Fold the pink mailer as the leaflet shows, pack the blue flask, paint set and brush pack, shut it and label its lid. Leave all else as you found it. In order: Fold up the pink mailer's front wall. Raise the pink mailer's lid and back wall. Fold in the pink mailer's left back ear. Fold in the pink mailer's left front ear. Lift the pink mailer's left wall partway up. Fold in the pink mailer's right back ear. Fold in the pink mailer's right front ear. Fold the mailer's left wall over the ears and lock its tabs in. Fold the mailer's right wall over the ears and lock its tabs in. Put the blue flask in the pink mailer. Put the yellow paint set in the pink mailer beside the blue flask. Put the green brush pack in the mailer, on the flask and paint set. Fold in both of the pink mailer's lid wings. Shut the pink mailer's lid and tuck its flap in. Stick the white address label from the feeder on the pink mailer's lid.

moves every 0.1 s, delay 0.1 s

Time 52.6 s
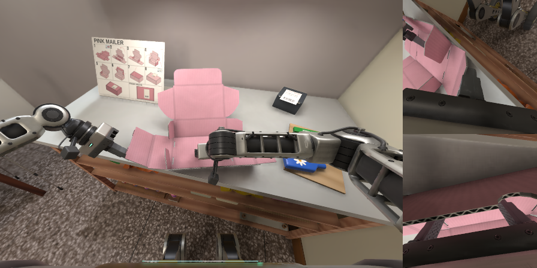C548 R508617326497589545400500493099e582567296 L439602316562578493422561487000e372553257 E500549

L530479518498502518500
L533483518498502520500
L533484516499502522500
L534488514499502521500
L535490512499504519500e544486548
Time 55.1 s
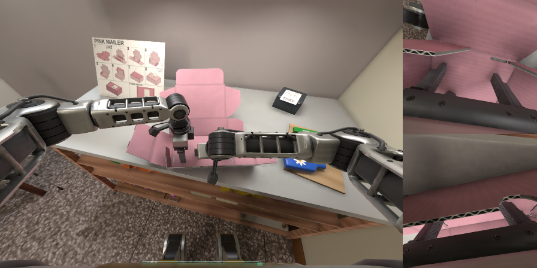C548 R508617327497589546400500494099e581567297 L480618331499600500494500600088e415552305 E500549

R510491508497491504490
R522478518498489507500 L499514500
R530470521499486509466
R541477523500485510500
R550489523500485511475
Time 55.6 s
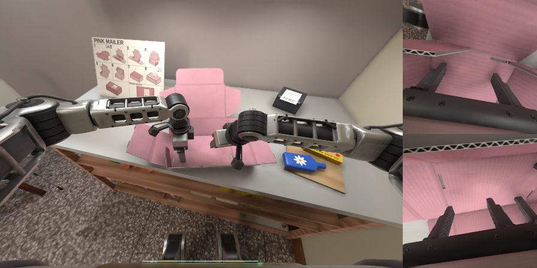C548 R519607333478588542404488475064e596560291 L480618331499600500494500600088e414552305 E500549

R554495523501485512500
R554497523503485511484
R548501526504486511500
R540505530504487511486
R529510536505487511500
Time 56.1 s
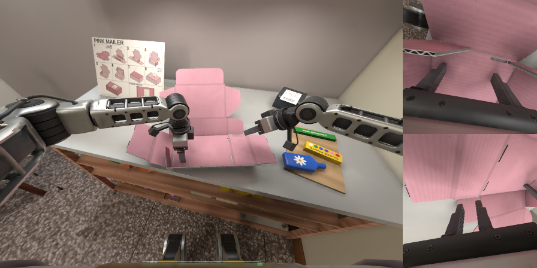C548 R547605346450579536418471450010e617550270 L480618331499600500494500600088e414552305 E500549

R515516541506488511500
R501520541506489510491
R485519534505491508500e471522528
R473515521503494505500
R469505502501497502500
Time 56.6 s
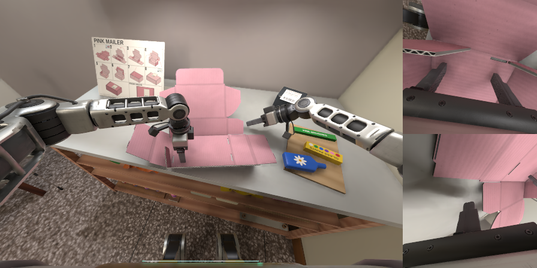C548 R549612365430564531436464432000e607560279 L480618331499600500494500600088e414552305 E500549

R473495485
R484486475
R488483470
R485487468
R479490471
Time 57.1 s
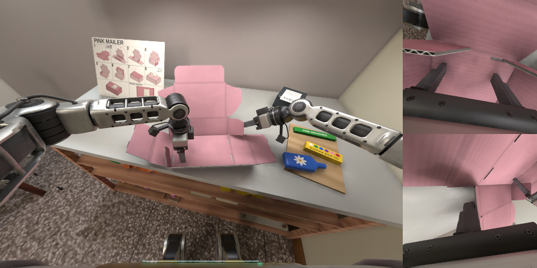C548 R539607355429563531437464431000e610559276 L480618331499600500494500600088e414552305 E500549

R471497478e503494499
R466504487e495499508
R464511497e486506516
R467516506e481511519
R474517513e480512518
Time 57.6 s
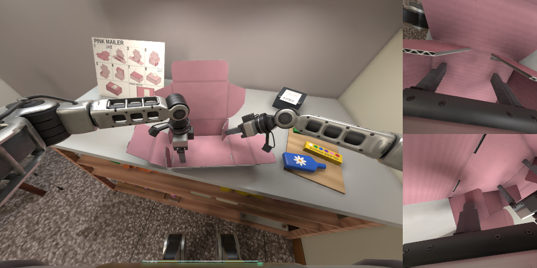C548 R522608347429563531437463431000e610558277 L480618331499600500494500600088e414552305 E500549

R485513513e486508512
R501504500
R517495489500500500500
R533492487
R543492489
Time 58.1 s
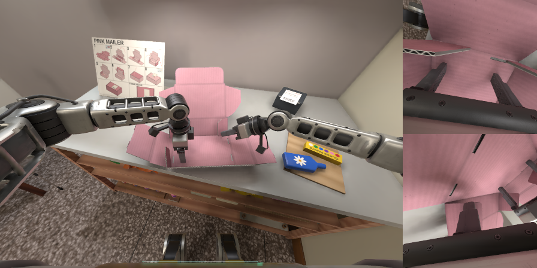C548 R520610347429563531437464431000e607560280 L480618331499600500494500600088e414552305 E500549

R547495490497499500500
R546498485494497500500
R544498475492497501500
R539499464490497501500
R531502455489496501500
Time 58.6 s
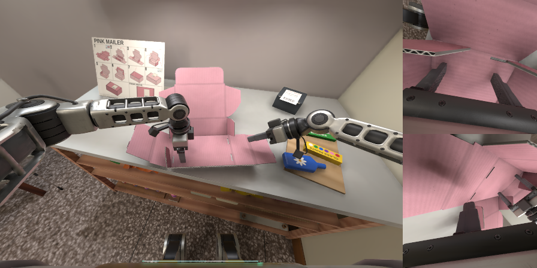C548 R547607335428565523440457433000e619553264 L480618331499600500494500600088e414552305 E500549

R522505450489496501500
R512508448489496500500
R505510451490496500500
R502508461492497501500
R501505474495498501500
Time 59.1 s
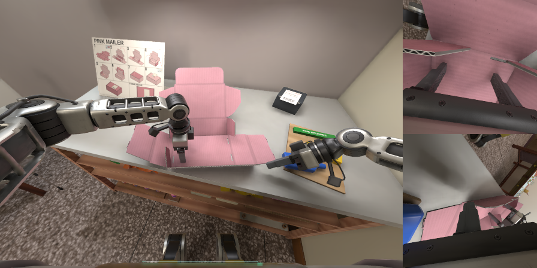C548 R555610307426567505445444438000e625543248 L480618331499600500494500600088e414552305 E500549

R501504489497499500500
R500502498
hold
R500501502
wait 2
R500502503
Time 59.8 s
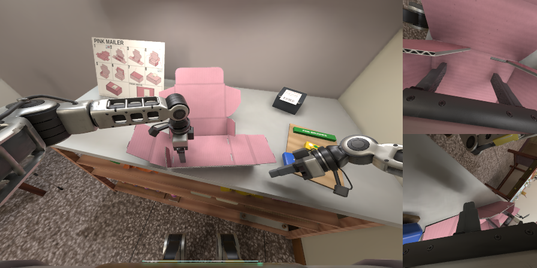C548 R555610302426567502446442439000e626541245 L480618331499600500494500600088e414552305 E500549

hold
hold
R498501502
R489502503
R478502505
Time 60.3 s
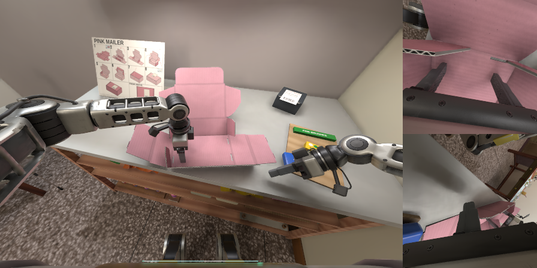C548 R555611303426567502446442439000e626542245 L480618331499600500494500600088e414552305 E500549

R471502510e495513518
R470500517
R479493526
R489488532
R486489533
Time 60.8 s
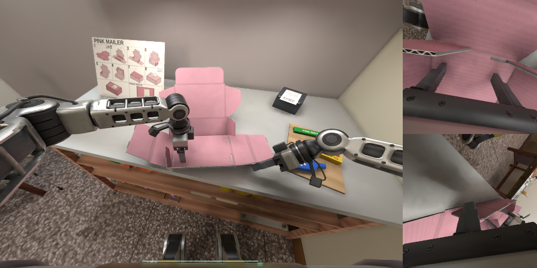C548 R542610310426567502446442439000e623549255 L480618331499600500494500600088e414552305 E500549

R479492531
R472498524
R467505515500500500500
R465511503e486510520
R467514494
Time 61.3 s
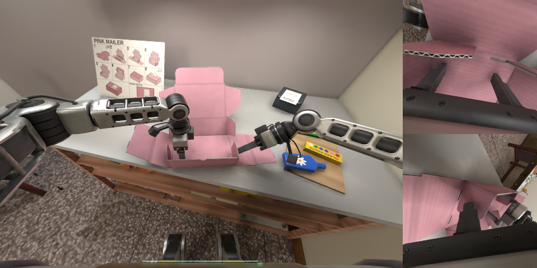C548 R529607323426567501446442439000e616556269 L480618331499600500494500600088e414552305 E500549

R474514486
R484512485
R499503498
R515494513
R533491517
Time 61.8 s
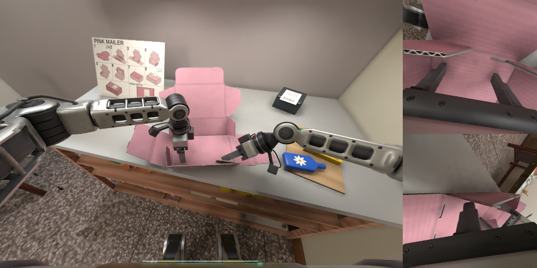C548 R518612319426567502446442439000e613559273 L480618331499600500494500600088e414552305 E500549

R545490512501499498500
R544481510506493491500
R537471512512486482510
R526466516515481475508
R515467519515478473518e489480528
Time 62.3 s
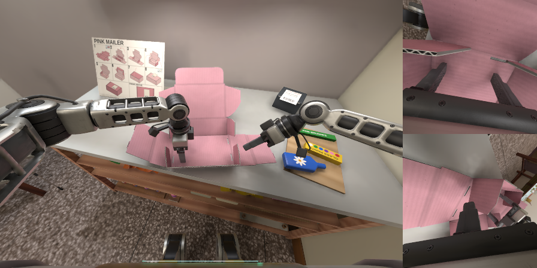C548 R539602325436577501446456428005e618551268 L480618331499600500494500600088e414552305 E500549

R499475519513474473500e478482541
R487483519510472474540e468487547
R478490518507471475523e460489548
R474495516505472477530
R477497513503478482500
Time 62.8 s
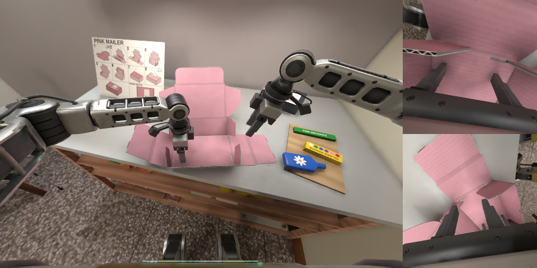C548 R537589334480598500478496403046e604542289 L480618331499600500494500600088e414552305 E500549

R484498509501485488530
R492500505500492494500
hold
R500502502500500500500
hold
